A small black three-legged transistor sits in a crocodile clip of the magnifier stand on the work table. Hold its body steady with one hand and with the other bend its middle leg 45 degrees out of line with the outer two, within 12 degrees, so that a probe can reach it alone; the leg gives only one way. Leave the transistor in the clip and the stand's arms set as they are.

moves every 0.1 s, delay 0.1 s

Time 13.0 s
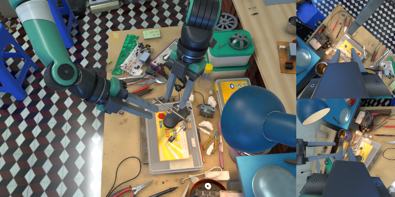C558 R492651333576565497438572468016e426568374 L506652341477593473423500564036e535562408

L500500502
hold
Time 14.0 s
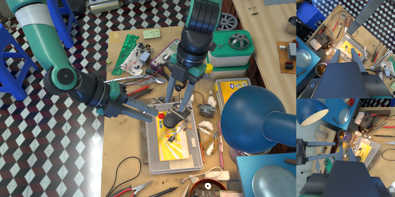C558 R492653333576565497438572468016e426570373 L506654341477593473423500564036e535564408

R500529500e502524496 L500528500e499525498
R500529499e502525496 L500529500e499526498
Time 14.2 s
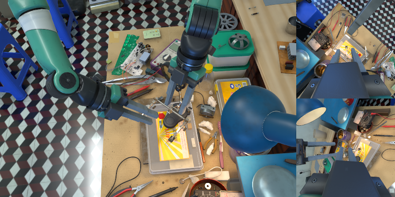C558 R492657333576565497438572468016e426574373 L506658341477593473423500564036e535568408

R500528500e502525497 L500528500e500526498
R500526500e500525499 L500526500e500525499
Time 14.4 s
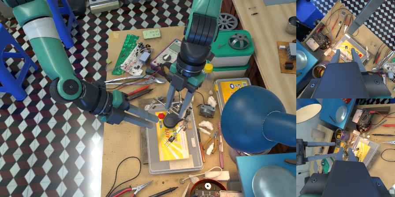C558 R492663333576565497438572468016e427580372 L506665341477593473423500564036e535575407

R500525501e500525500 L500525500e500525500
R500525500e500525500 L500525500e500525500
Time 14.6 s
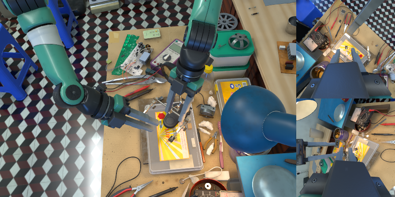C558 R492667333576565497438572468016e427583372 L506669341477594473423500564036e535577407

R500523500e499525501 L500523500e500525501
R500524500e499525501 L500523500e500525501
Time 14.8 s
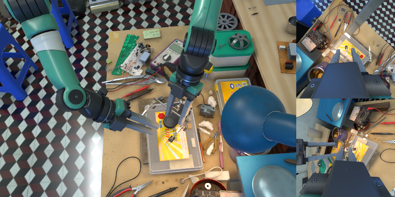C558 R492672333576565497438572468016e427587372 L506673341477593473423500564036e535582407

R500524500e499525501 L500524500e500525501
R500526501e500525499 L500526500e500525499
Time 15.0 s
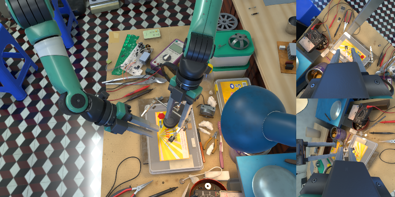C558 R492676333576565497438572468016e427592372 L506678341477593473423500564036e535586407

R500525500e500524499 L500525500e500525499
R500524500e500524500 L500524500e500524500
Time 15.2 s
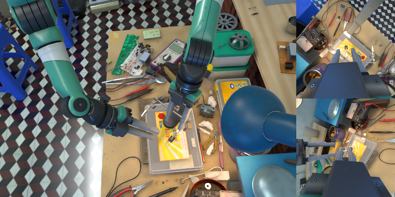C558 R492682333576565497438572468016e427599372 L506684341477593473423500564036e535593407

R500523500e500524501 L500523500e500524501
R500523500e500524501 L500523500e500524500
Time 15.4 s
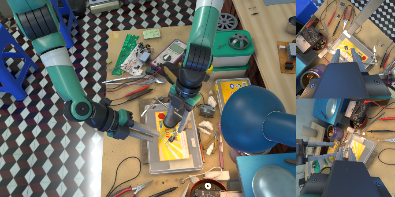C558 R492685333576565497438572468016e427601372 L506687341477593473423500564036e535596407

R500524500e500524501 L500523500e500524500
R500522500e499524502 L500522500e500524501
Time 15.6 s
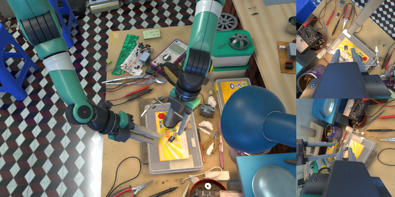C558 R492690333576565497438572468016e427605372 L506691341477593473423500564036e535600407

R500519500e497524505 L500519500e501523503
R500513500e497518505 L500513500e501517503
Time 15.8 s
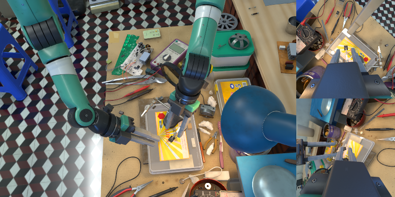C558 R492694333576565497438572468016e427610372 L506695341477593473423500564036e535604407

hold
hold
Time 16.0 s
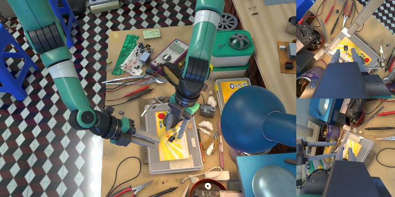C558 R492697333576565497438572468016e426614373 L506698341477593473423500564036e535608408

R500500500
hold
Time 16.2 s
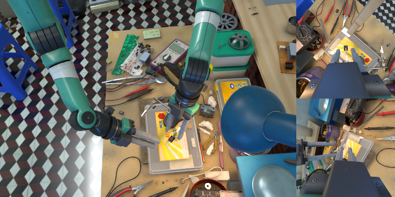C558 R492697333576565497438572468016e426615373 L506699341477593473423500564036e535609408

hold
R502502500 L500502500
R504505501 L499505499
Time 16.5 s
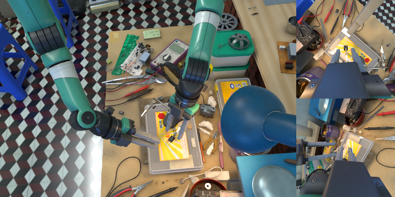C558 R492697333576565497438572468016e426614373 L506699341477593473423500564036e535609408

R508508501 L498509498
R511510501 L497513497
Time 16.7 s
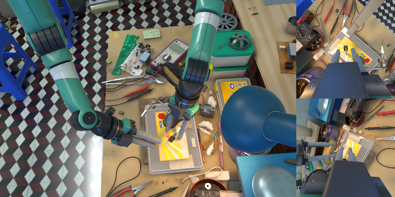C558 R494699333576565497438572468016e427615372 L506700341477593473423500564036e535609407

R513510501 L497515496
R512510500 L497516496501500500500
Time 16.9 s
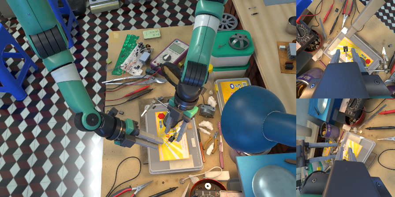C558 R495700333576565497438572468016e427615370 L505702341477593473423500564036e535610406

R509508500 L497513497
R506506500 L498510498
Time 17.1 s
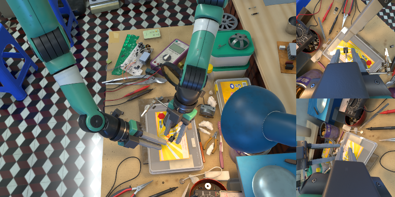C558 R498702333576565497438572468016e429614367 L505705340477594473423500564036e534610403

L499505499
L499502499
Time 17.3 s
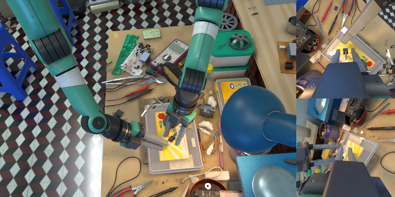C558 R499703333576565497438572468016e431614365 L504707340477594473423500564036e534611401

hold
hold
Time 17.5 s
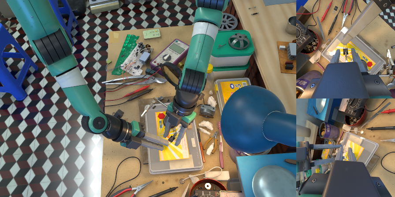C558 R499703333576565497438572468016e431614365 L504707339477594473423500564036e534611401

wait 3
R503502500 L500500500500500500464
R505504500
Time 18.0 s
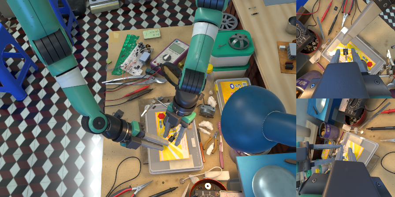C558 R499703333576565497438572468016e431614365 L504707339477594473423500564036e534611401

R506505500500499499500
R505504501
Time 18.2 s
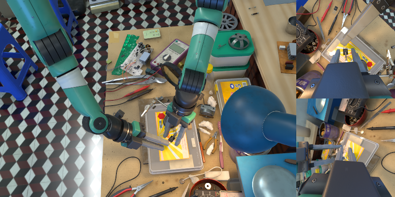C558 R500703333576565497438572468016e432614364 L504707339477594473423500564032e534611401

R504502501
hold
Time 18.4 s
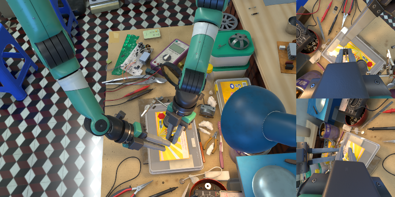C558 R501704333577564498439572468016e434614361 L504707339477594473423500564015e534611401

R502500500
R501499500
